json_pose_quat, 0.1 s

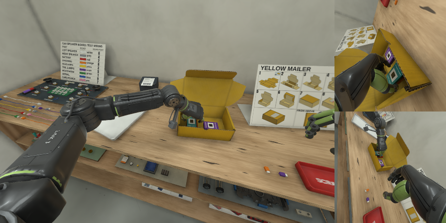R 412 -294 220, 20 3 -98, 64 75 16, 37, tips 16 21 125, 20 72 125, 4 72 125, -12 73 122, -27 75 109. L 592 39 44, 46 9 -88, -15 99 2, 40, tips 15 -9 125, 15 -85 126, 6 -44 74, -10 -41 65, -22 -40 58. Base. Head 16 39. Camera 104 23 483, 75 22 -63, 28 -96 0
{"right": {"position": [0.412, -0.294, 0.220], "rotation": [0.088, 0.349, 0.932, 0.052], "gripper": 0.037, "thumb": [0.016, 0.021, 0.125], "index": [0.020, 0.072, 0.125], "middle": [0.004, 0.072, 0.125], "ring": [-0.012, 0.073, 0.122], "little": [-0.027, 0.075, 0.109]}, "left": {"position": [0.592, 0.039, 0.044], "rotation": [0.241, -0.072, 0.968, 0.030], "gripper": 0.040, "thumb": [0.015, -0.009, 0.125], "index": [0.015, -0.085, 0.126], "middle": [0.006, -0.044, 0.074], "ring": [-0.010, -0.041, 0.065], "little": [-0.022, -0.040, 0.058]}, "base": [0.000, 0.000, 0.000], "head": [0.287, 0.679]}

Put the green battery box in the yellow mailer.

{"right": {"position": [0.412, -0.293, 0.220]}, "left": {"position": [0.589, 0.039, 0.083], "rotation": [0.240, -0.072, 0.968, 0.029], "middle": [0.006, -0.044, 0.073], "ring": [-0.010, -0.040, 0.066]}}
